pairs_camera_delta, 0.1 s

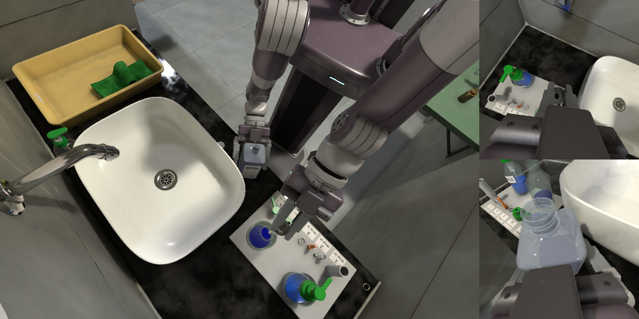R 33 16 728, -10 98 17, -99 -8 -10, 84. L 86 134 451, -43 79 43, -84 -53 14, 20. Base. Camera 1476, 13 -41 -90

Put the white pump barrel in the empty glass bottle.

R: position x=+0 y=+0 z=+0 rotation rx=+0.0 ry=-0.1 rz=-0.1 | L: position x=+0 y=+0 z=+0 rotation rx=+0.0 ry=-0.1 rz=+0.1 grip=-2 | base forward=+0 left=+0 turn_left=+0.0
